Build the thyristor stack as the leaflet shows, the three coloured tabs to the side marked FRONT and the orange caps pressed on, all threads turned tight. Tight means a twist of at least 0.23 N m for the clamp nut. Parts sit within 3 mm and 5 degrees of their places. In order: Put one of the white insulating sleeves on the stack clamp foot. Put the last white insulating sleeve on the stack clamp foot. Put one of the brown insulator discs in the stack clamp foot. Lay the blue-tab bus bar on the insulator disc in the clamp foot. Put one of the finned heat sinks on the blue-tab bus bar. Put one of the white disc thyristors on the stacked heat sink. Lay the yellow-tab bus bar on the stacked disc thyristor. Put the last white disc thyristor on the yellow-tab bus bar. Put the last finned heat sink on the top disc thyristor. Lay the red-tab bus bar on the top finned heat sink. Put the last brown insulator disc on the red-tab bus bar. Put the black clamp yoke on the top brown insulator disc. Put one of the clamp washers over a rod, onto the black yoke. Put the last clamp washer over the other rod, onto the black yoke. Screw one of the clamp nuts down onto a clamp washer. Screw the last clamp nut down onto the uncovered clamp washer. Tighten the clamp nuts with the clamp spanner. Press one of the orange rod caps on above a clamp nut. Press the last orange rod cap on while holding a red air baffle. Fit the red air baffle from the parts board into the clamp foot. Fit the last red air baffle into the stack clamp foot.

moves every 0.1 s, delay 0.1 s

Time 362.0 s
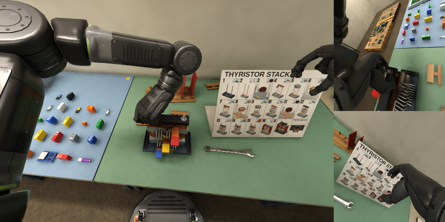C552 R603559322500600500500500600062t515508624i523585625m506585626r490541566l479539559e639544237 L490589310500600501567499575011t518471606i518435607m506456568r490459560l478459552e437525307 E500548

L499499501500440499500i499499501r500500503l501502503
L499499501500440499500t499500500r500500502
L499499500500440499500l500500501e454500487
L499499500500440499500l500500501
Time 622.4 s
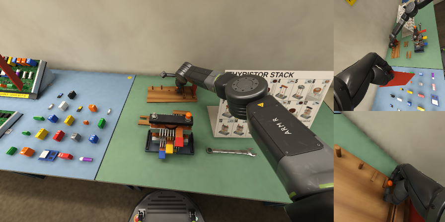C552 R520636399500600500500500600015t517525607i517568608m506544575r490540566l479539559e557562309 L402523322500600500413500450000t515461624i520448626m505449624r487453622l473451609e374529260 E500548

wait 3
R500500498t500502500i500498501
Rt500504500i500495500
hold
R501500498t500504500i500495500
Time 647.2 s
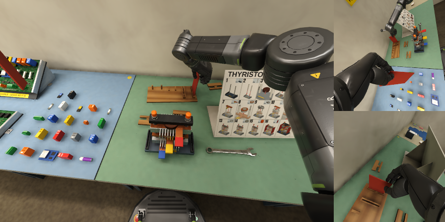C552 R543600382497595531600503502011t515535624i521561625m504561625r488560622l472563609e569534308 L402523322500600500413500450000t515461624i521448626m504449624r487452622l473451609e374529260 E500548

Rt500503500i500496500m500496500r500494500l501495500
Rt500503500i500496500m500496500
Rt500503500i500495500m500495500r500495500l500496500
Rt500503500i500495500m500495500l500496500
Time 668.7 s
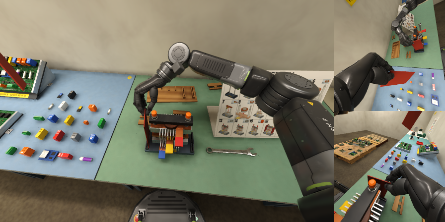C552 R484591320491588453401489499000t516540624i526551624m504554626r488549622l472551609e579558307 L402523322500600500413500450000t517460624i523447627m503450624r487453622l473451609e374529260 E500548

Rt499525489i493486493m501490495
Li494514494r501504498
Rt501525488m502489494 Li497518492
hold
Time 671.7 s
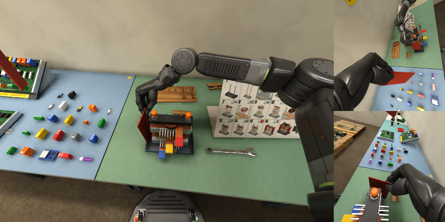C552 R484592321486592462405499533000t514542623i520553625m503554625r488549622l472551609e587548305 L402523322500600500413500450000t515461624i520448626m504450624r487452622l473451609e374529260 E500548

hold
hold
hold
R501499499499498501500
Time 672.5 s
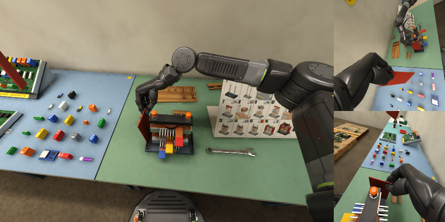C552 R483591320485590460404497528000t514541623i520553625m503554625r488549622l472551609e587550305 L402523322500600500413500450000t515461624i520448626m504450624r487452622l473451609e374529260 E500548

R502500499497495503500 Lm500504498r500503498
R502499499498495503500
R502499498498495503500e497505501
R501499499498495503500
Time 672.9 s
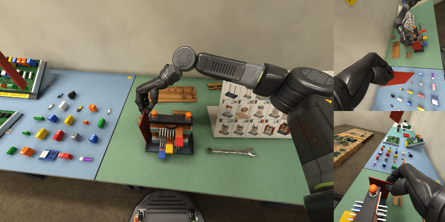C552 R484591320484589456403493522000t514541623i520553625m503554625r488549622l472551609e586553305 L402523322500600500413500450000t515461624i520448626m503450624r487452622l473451609e374529260 E500548

R501499499497495503500 Li499520491r501502499
R501499499497496503500
R501499498498496503500
R501499498499497502500 Lt501476489i498518491
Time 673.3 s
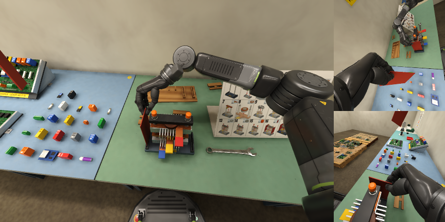C552 R484591320484586452402490516000t514541623i520553625m503554625r488549622l472551609e585556305 L402523322500600500413500450000t515461624i522448626m503449624r487451622l473451609e374529260 E500548

R501499499
hold
hold
Li499520491
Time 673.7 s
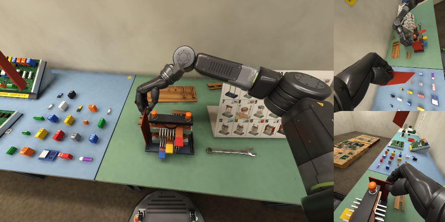C552 R484591320484586451402489514000t514541623i520553625m503554625r488549622l472551609e584557306 L402523322500600500413500450000t515461624i520448626m503449624r487452622l473451609e374529260 E500548

hold
hold
R501499499499500501500
R501500499499499501500
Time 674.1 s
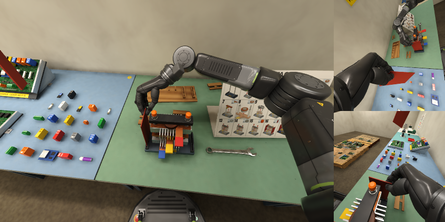C552 R484591320483586451402489514000t514541623i520553625m503554625r488549622l472551609e584557306 L402523322500600500413500450000t515461624i520448626m503449624r487452622l473451609e374529260 E500548

R501501499499499501500
R501500499499499501500
R502500500498499501500
R502500500
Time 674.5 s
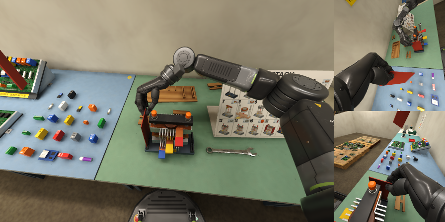C552 R484592320483585449402488513000t514541623i520553625m503554625r488549622l472551609e584558305 L402523322500600500413500450000t515461624i520448626m503449624r487452622l473451609e374529260 E500548

Rt507523490i500484493
hold
Ri499483492
Rt504524489i495482490
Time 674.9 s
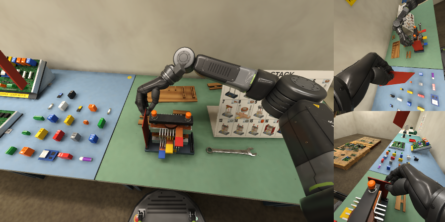C552 R484592320483584449402488513000t516541624i525552625m503553625r488549622l472551609e583559305 L402523322500600500413500450000t515461624i520448626m503449624r487452622l473451609e374529260 E500548

hold
hold
Rt505524489i497483492
hold
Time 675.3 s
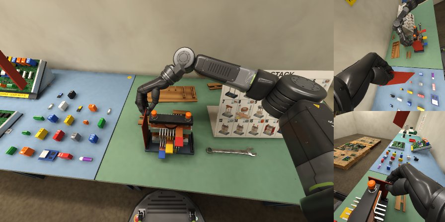C552 R484592320483584449402488513000t515541624i522553625m503553625r488549622l472551609e583559305 L402523322500600500413500450000t515461624i520448626m503449624r487452622l473451609e374529260 E500548

hold
hold
Ri496482491
hold
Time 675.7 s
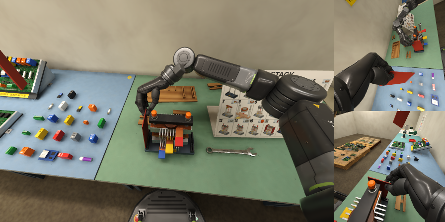C552 R484592320483584449402488513000t516541624i523553625m503553625r488549622l472551609e583559305 L402523322500600500413500450000t515461624i520448626m503449624r487452622l473451609e374529260 E500548

hold
Ri500484493
hold
hold
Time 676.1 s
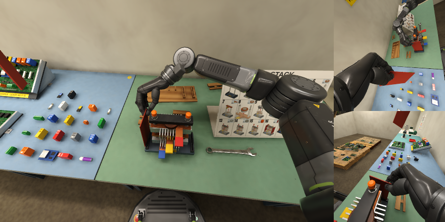C552 R484592320483584449402488513000t516540624i524553625m503552624r488549622l472551609e583559305 L402523322500600500413500450000t515461624i520448626m503449624r487452622l473451609e374529260 E500548

Ri493481489
hold
hold
Rt503524489i497484492
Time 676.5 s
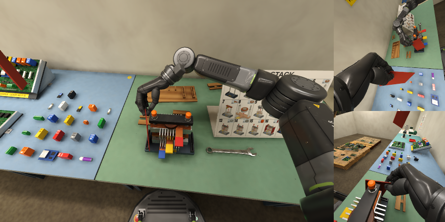C552 R484592320483584449402488513000t517540624i521552624m503553624r488549622l472551609e584559305 L402523322500600500413500450000t515461624i520448626m503449624r487452622l473451609e374529260 E500548

Ri499486494m502490495
hold
Rt501524489i496483492m502492496
hold
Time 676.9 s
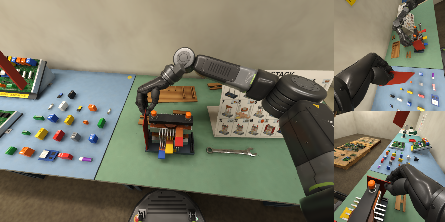C552 R484592320483584449402488513000t519541624i521553625m504550623r488549622l472551609e584559305 L402523322500600500413500450000t515461624i520448626m503449624r487452622l473451609e374529260 E500548

Rt499524489i498482491m501496498
hold
Rt498524489i497482491m500497499
hold
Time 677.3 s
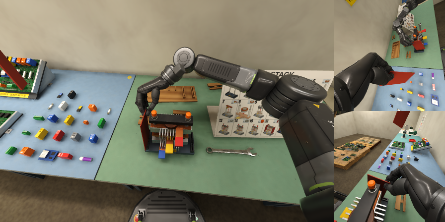C552 R484592320483584449402488513000t519541624i524553625m505551624r488549622l472551609e584559305 L402523322500600500413500450000t515461624i520448626m503449624r487452622l473451609e374529260 E500548

hold
Rt497522490i498484492
Rt497519492i498486493m500497498
Rt496517493i498488494
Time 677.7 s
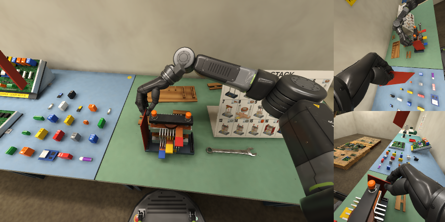C552 R484592320483584449402488513000t518541624i522553625m505552624r488549622l472551609e583559305 L402523322500600500413500450000t515461624i520448626m503449624r487452622l473451609e374529260 E500548

Rt496515494i498489495m500497499
Rt498514495i499490496
Rt498513495i499491496 Lt500476490m501504499
Rt498512495
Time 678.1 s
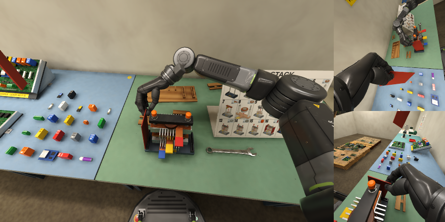C552 R484592320483584449402488513000t516540624i520553625m505553625r488549622l472551609e583559305 L402523322500600500413500450000t515461624i520448626m503449624r487452622l473451609e374529260 E500548

Ri500492497
Rt499512496
Rm500497498
hold
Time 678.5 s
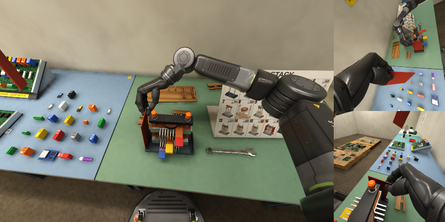C552 R484592320483584449402488513000t516540624i520553625m505553625r488549622l472551609e583559305 L402523322500600500413500450000t515461624i520449626m504450625r487451622l473451609e374529260 E500548

hold
Rt499511496
hold
hold
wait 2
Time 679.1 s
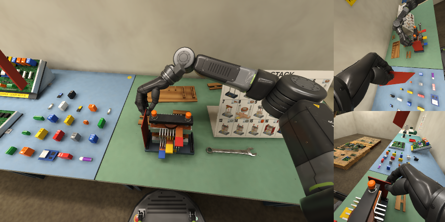C552 R484592320483584449402488513000t516540624i520554625m505554625r488549622l472551609e583559305 L402523322500600500413500450000t515461624i520449626m504450625r487451622l473451609e374529260 E500548

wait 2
R500499499500499500500
R500499500500499499500
R500499500500499498500
R501498500500499498500
R501498500500499498500
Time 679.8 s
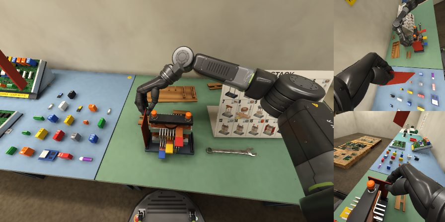C552 R484592320486584448401490511000t516540624i520554625m505554625r488549622l472551609e582558306 L402523322500600500413500450000t515461624i520449626m504450625r487451622l473451609e374529260 E500548

R501499500500499498500
hold
R501499499
hold
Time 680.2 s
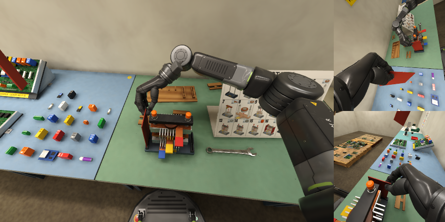C552 R484592320488585448401492511000t516540624i520554625m505554625r488549622l472551609e581557306 L402523322500600500413500450000t515461624i520449626m504450625r487451622l473451609e374529260 E500548

hold
hold
Rt498511496
Lt501475489i499519491m501505497
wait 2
R501501499
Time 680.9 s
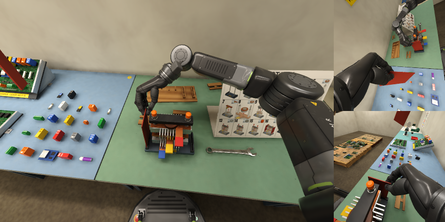C552 R484592320488585448401492511000t515540624i520554625m505554625r488549622l472551609e581557306 L402523322500600500413500450000t515461624i520449626m504450624r487452622l473451609e374529260 E500548

R501503499
R501503500
R500503501501500499500
R500502500
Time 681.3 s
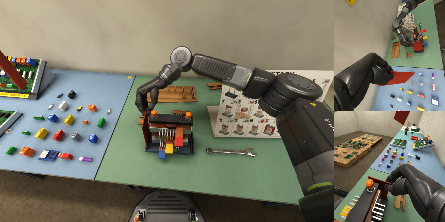C552 R484593321488585448401492511000t515540624i520554625m505554625r488549622l472551609e581558306 L402523322500600500413500450000t515461624i520449626m504450624r487452622l473451609e374529260 E500548

R501502498502500500500
R501501497
hold
R501500498
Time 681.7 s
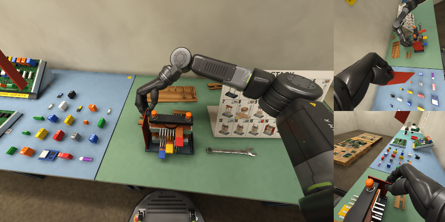C552 R484594321488586450401492510000t515540624i520554625m505554625r488549622l472551609e581558306 L402523322500600500413500450000t515461624i520449626m504450624r487452622l473451609e374529260 E500548

hold
hold
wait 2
R501498500501500499500
R501497501502500499500
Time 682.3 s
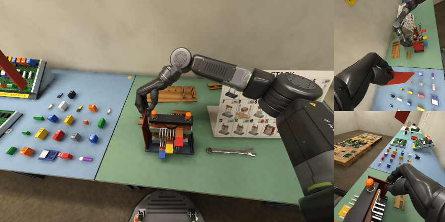C552 R484594321488586450401492510000t515540624i520554625m505554625r488549622l472551609e581558306 L402523322500600500413500450000t515461624i520449626m504450624r487452622l473451609e374529260 E500548

R501496502
R501497503502501500500
R501498502502501500500
R501499500502500500500
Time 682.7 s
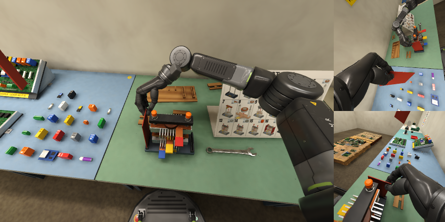C552 R484594322489587452401493511000t515540624i520554625m505554625r488549622l472551609e581557306 L402523322500600500413500450000t515461624i520449626m504450624r487452622l473451609e374529260 E500548

R501500498502500500500
R501500497502500500500
R501501497502500500500
R501501497502500500500 Lt502475489i499518492
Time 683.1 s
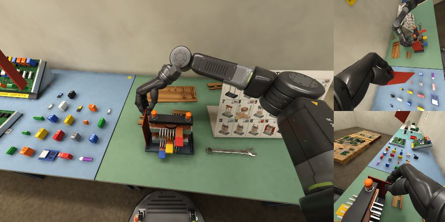C552 R484594322489588454401493511000t515540624i520554625m505554625r488549622l472551609e582557306 L402523322500600500413500450000t515461624i520449626m504450624r487452622l473451609e374529260 E500548

R501501497
hold
hold
hold
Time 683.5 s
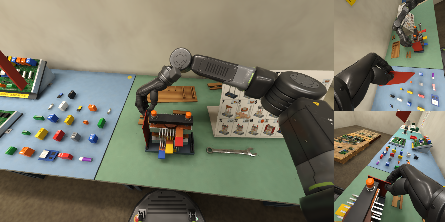C552 R484595321489589455401493511000t515540624i520554625m505554625r488549622l472551609e582557306 L402523322500600500413500450000t515461624i521448626m504450624r487452622l473451609e374529260 E500548

hold
hold
Rt497512495i500493497m500497499
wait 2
R501500497502500500500e501495500
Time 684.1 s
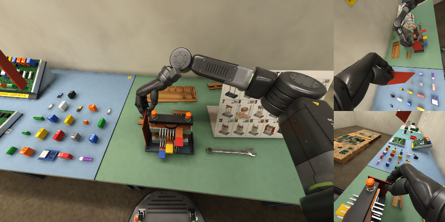C552 R484595321489589455401493511000t515541624i521554625m505555625r488549622l472551609e582557306 L402523322500600500413500450000t515461624i521448626m504450624r487452622l473451609e374529260 E500548

R501501495503500500500
R501501493504500499500
R501502494504500499500
R501501496
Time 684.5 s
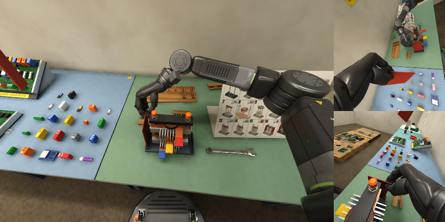C552 R484596319490591459401493510000t515541624i521554625m505555625r488549622l472551609e583555306 L402523322500600500413500450000t515461624i521448626m504450624r487452622l473451609e374529260 E500548

R501500498
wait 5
Rt499506498i500496499m500498499
Rt499500500i500499500m500499500
Rt500499500i500501500m500501500r500501500l500501500
Rt500499500i500502500m500502500r500502500l500502500
Rt500498500i500503500m500503500r500503500l500503500
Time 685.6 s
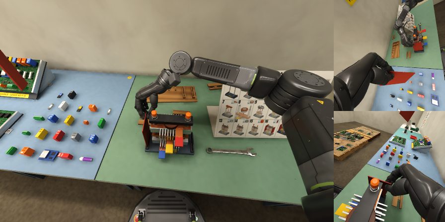C552 R484596319490591460401493510001t515539624i521555625m505555626r488550622l472552609e583555306 L402523322500600500413500450000t515461624i521448626m504450624r487452622l473451609e374529260 E500548

Rt500498500i500503500m500503500r500504500l500504500
Rt500496500i500503500m500504500r500505500l500505500
Rr500508500l500508500 Lt503475489i498517492
Rt500497500i500502500r500507500l500507500
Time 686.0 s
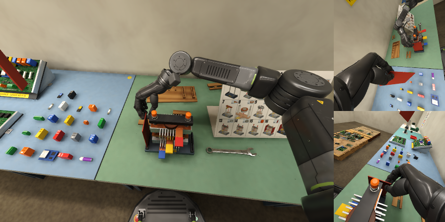C552 R484596319490591460401493510006t515537624i521558625m505559626r488554622l472556609e583555306 L402523322500600500413500450000t515461624i521448626m504450624r487452622l473451609e374529260 E500548

hold
R501495500
R500488503
R499478506
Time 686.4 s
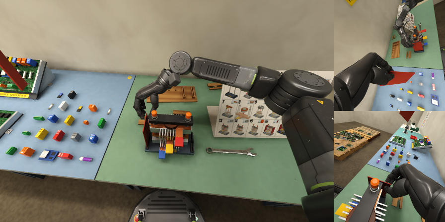C552 R484596319490591460401493510011t515534624i521560625m505560626r488561622l472562609e583555306 L402523322500600500413500450000t516461624i521448626m504450624r487452622l473451609e374529260 E500548

R499468508
R499460508
R500457504e494475502
R500460500
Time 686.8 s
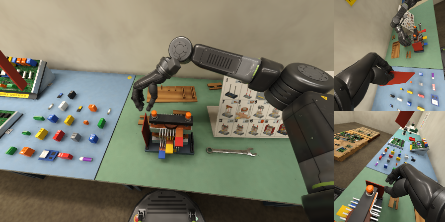C552 R483586322490591460401493510011t515534624i521560625m505560626r488561622l472562609e582551307 L402523322500600500413500450000t516461624i521448626m504450624r487452622l473451609e374529260 E500548

R501466499
R501475499
R501483499500501500500
R501489499
